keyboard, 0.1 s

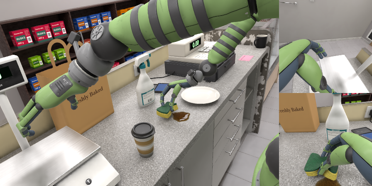R 73 511 857, -47 80 -38, -69 -6 72, 35, tips 14 16 146, 24 65 144, 6 68 145. L -252 256 443, -44 80 41, 68 0 74, 106, tips 15 19 143, 23 -102 144, 6 -101 144. Camera 558, -6 44 90, 99 13 0

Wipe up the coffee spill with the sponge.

R> d1 f8 x15
